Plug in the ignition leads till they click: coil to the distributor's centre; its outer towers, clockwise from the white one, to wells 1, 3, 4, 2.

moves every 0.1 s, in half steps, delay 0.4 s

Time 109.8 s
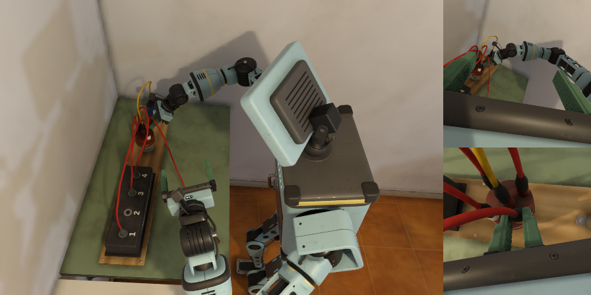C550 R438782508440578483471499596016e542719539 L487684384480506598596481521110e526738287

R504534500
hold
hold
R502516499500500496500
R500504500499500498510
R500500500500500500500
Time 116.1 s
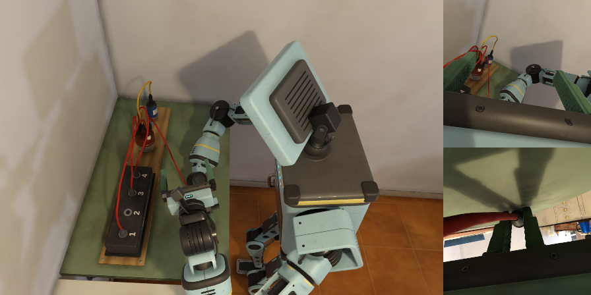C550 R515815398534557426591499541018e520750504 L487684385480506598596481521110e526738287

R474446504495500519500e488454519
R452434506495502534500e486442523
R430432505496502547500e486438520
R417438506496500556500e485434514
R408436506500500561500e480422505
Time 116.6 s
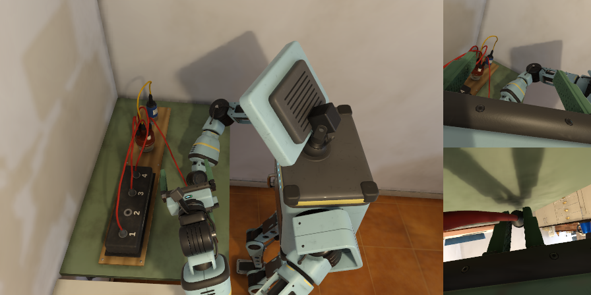C550 R514812397532558425591501541018e519748505 L486684385480506598596481521110e526738287

R406438508507500561500e478412495
R412442509514498557500
R418446507519498554500
R425462508525498553500
R430472507530496554500
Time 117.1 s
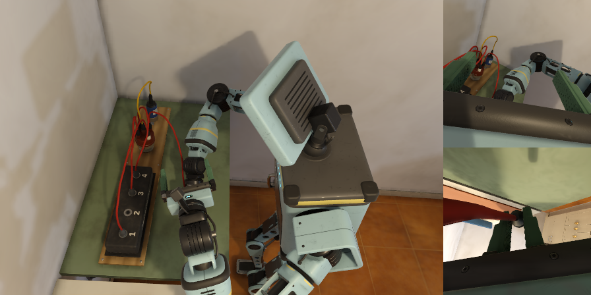C550 R494795399503564423581543539018e515729509 L486684385480506598596481520110e526738287

R434480507536496551500
R440486506540494546500e482478462
R443488506545492540500e477462446
R444488508550492535500e476454437
R444486508553492529500e479448426
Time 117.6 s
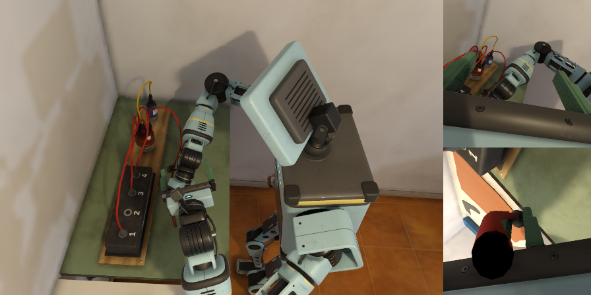C550 R473783401470570436548570553018e511716505 L486684385480506598596481520110e526738287

R444486508556490522500e484446419
R446484507559488516500e488446411
R447490509557488510500e495458410
R444490508551488504500
R443490506542490500500
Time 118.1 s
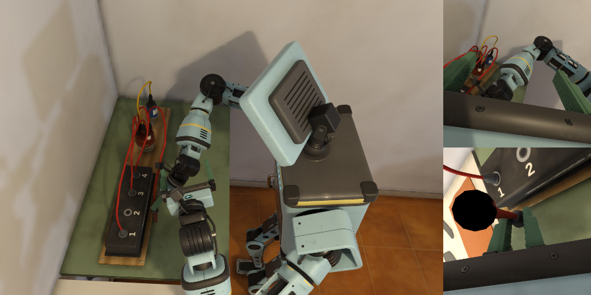C550 R457780402446576464519552583018e505706490 L486684385480506598596481521110e526738287

R446502507528494500500
R447504504514496501500
R457504503
R473504502502500499500
R487502501
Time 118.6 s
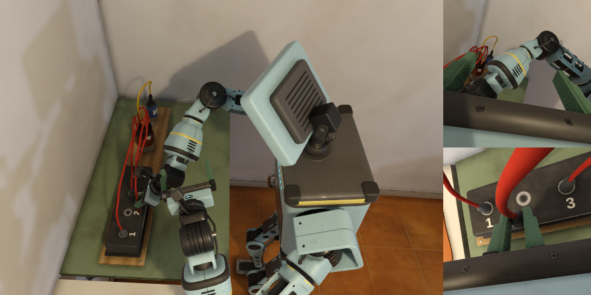C550 R441777404441581497504507600018e504697468 L487684385480506598596481520110e526738287

hold
hold
hold
hold
R497516499
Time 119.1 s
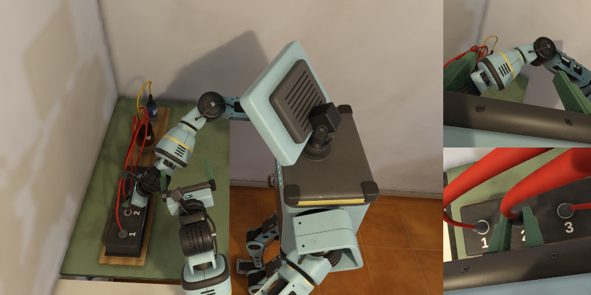C550 R431778405442581501502500600018e503702462 L486684385480506598596481521110e526738287

R496530500e498516489
R496530500
R497522499501500502500
R502528499
R502536499e496538505
R502542499e496542505
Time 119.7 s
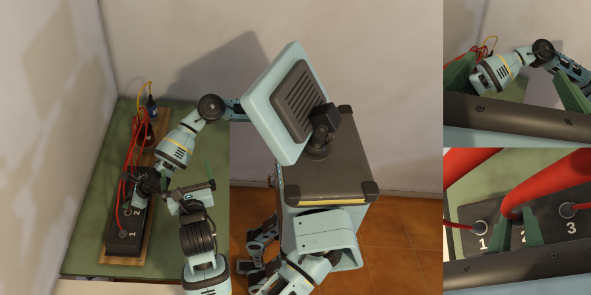C550 R431782405442581501503500600018e503704461 L486684385480506598596481521110e526738287

R503546501e499536498
R503544501e503530493
R502552499e502532492
R502552499e499530491
R502538499e499522494
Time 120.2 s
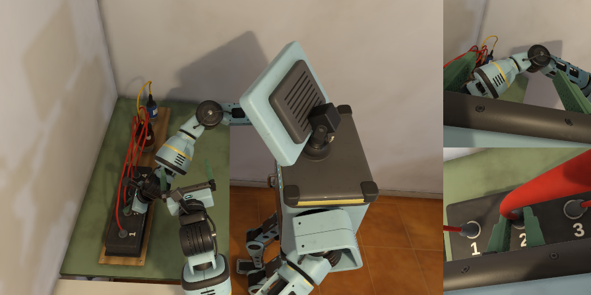C550 R430790405441580502503500600019e503711461 L486684385480506598596480521110e526738287

Re500514496
R502528499
hold
hold
R500514500
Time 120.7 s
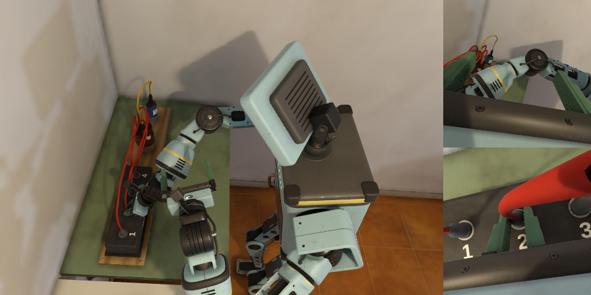C550 R430795405440580502503500600019e503715460 L487684385480506598596481521110e526738287

R500502500500500500510
R500500500501500502509
R498498501
R498494501500500500500
R503498501
R512500500
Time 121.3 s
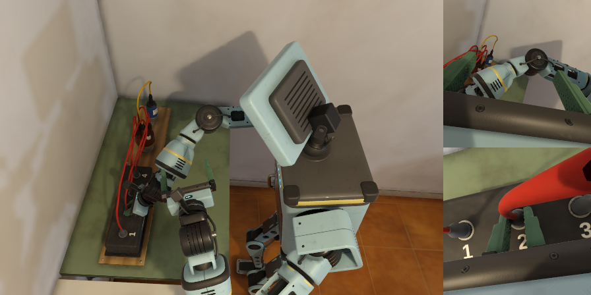C550 R430795405440580502503500600024e503715460 L486684385480506598596480521110e526738287

R522496498
R541488498
R557478498499500503500e501460521
R559456497500500507500e502446520
R556436496501500509500e505440520
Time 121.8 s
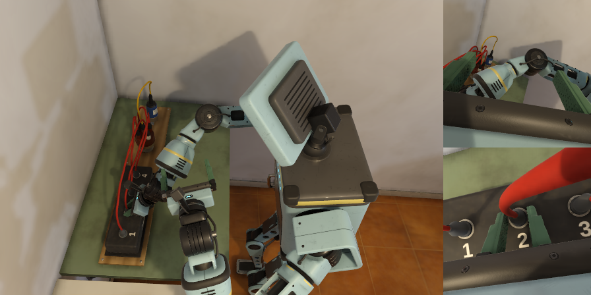C550 R431794405440580502503500600028e503714461 L487684385480506598596481521110e526738287

R553422498501500509500e508436521
R552412497500500507522e512432521
R561420496499502498500e516436518
R568436496501502490500e517444516
R557458498502500487500e512462512
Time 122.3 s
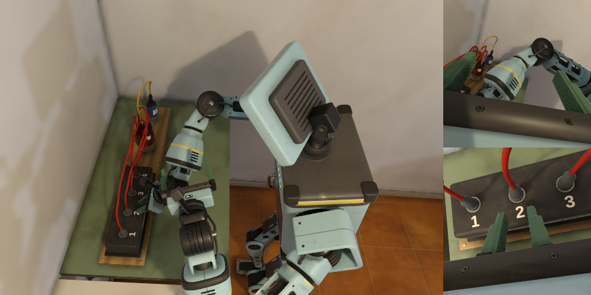C550 R445784405436577502503500600028e503702466 L487684385480506598596481520110e526738287

R539478500500500488500e506478510
R519492500
R506498499
hold
hold
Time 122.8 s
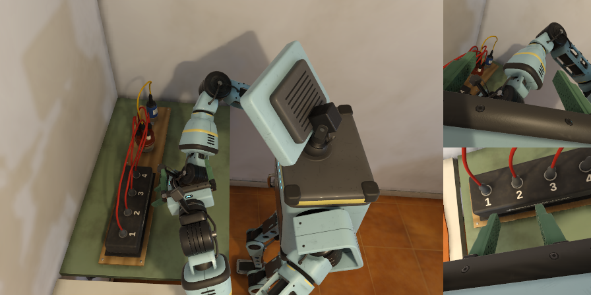C550 R461765404437578502503500600050e507686471 L487684385480506598596481520110e526738287

hold
hold
hold
hold
hold
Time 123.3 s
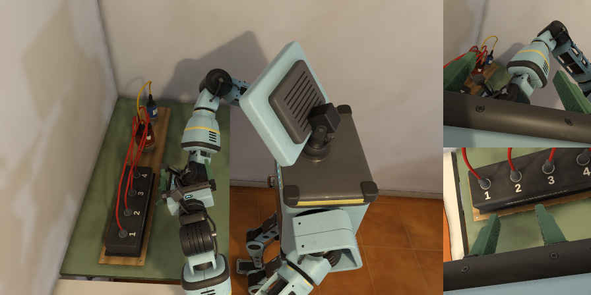C550 R464763404440580502503500600050e507685472 L487684385480506598596481521110e526738287

hold
hold
hold
hold
hold
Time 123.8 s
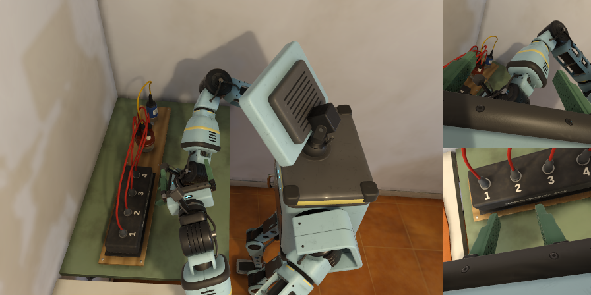C550 R464763404440580502503500600050e507685472 L487684385480506598596481521110e526738287

done
